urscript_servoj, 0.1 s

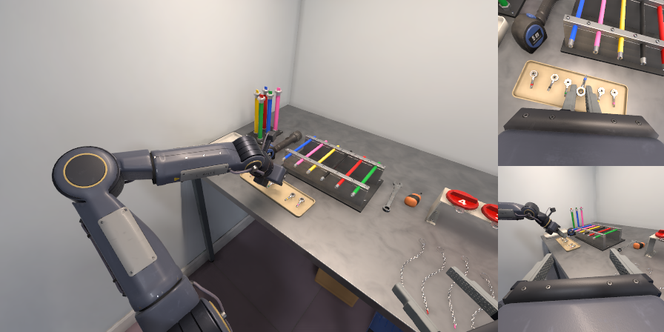R joints 5 -3 1 142 102 53 32, 375 -68 145, 58 81 -7, 81 -58 -3, 110. L joints -99 -32 -90 109 109 -46 37, 513 338 60, 63 -2 -78, 5 -100 7, 16. Torso joints 340. Camera 37 56 546, 60 50 -62, 64 -77 0
servoj([0.0899, -0.0543, 0.0088, 2.4817, 1.7764, 0.9300, 0.5672]) # right
rq_move(0) # right
servoj([-1.7326, -0.5545, -1.5712, 1.8984, 1.8984, -0.8030, 0.6386]) # left
rq_move(217) # left
set_torso([0.340])

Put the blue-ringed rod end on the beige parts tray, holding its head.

servoj([-1.7631, -0.5574, -1.6233, 1.9580, 1.8230, -0.7656, 0.6505]) # left
rq_move(255) # left
